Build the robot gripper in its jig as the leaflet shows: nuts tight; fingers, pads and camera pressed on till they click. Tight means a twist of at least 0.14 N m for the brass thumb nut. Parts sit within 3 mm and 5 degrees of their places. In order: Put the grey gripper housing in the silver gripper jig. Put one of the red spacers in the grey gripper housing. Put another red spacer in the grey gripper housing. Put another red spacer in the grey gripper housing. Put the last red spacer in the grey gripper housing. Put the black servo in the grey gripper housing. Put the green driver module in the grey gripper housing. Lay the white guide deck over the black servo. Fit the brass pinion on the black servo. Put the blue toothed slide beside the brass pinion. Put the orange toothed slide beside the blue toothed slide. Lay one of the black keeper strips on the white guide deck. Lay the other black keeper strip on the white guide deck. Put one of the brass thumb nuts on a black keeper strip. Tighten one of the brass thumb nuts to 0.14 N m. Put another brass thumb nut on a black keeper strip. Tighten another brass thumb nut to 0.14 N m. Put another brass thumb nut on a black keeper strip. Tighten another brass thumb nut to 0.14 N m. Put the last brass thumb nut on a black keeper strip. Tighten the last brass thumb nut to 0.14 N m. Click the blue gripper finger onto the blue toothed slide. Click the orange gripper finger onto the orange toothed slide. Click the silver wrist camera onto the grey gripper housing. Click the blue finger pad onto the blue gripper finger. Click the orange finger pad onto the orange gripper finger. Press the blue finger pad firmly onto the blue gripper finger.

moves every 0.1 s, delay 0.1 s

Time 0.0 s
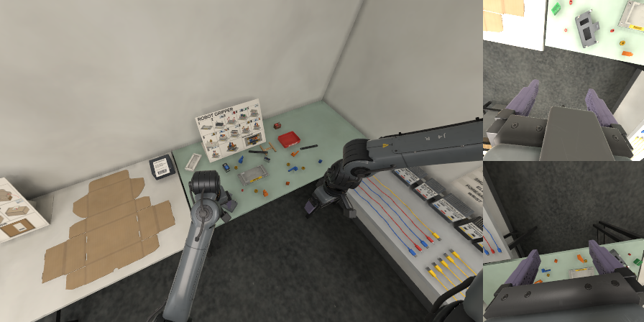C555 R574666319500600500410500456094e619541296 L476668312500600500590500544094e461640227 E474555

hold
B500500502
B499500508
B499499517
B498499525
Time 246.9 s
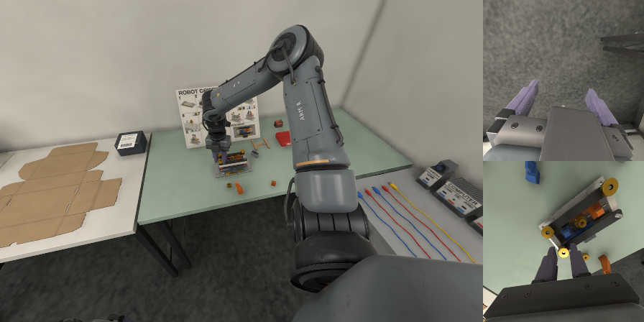C544 R476642394500600500600500491027e528529357 L419672248500600500511500599094e482644190 E416544

R500499500499444500500e484487488
R499500500500445501500
R499500499500445501500
R500500499500445500500e487493492
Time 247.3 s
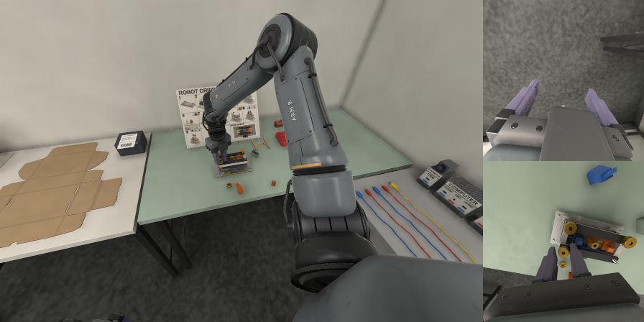C544 R476642394500600500572500569027e522524352 L419671248500600500511500599094e481644190 E416544

R500500500500445500500e494497497
R500500500500444500500e500500500
R500500500500444500500e501500500
R500500500500445500500e500500499
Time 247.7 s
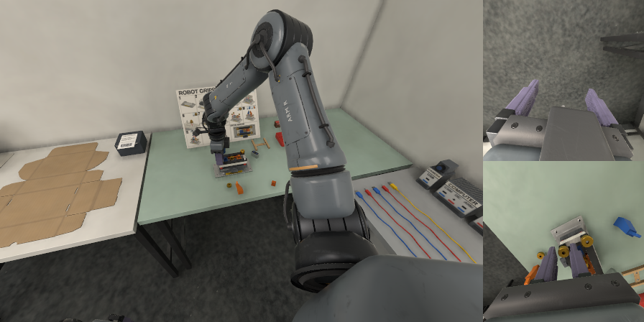C544 R476642394501600500494500600027e518522350 L419672248500600500511500599094e482644190 E416544

R500500500500445500500e500499499
R500500500499445500500e501500500
R500500500499444500500e497498498
R500500500500444500500
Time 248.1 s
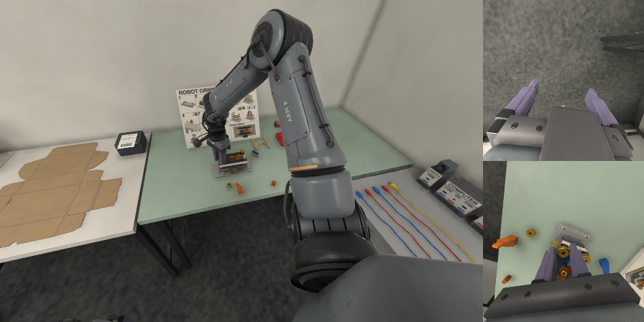C544 R476642394500600500421501561027e518522350 L419671248500600500511500599094e481644190 E416544

R501500500500445500500
R501501499500445500500
R501501499500457500500
R500501500500480500500
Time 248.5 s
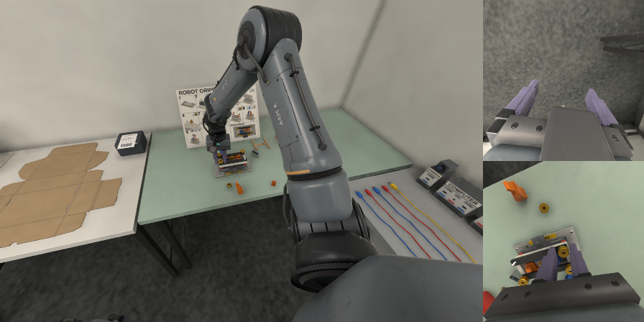C544 R477642394500600500402501482027e512520346 L419672248500600500511500599094e482644190 E416544

hold
R500500500
hold
R500500500499500500473
hold
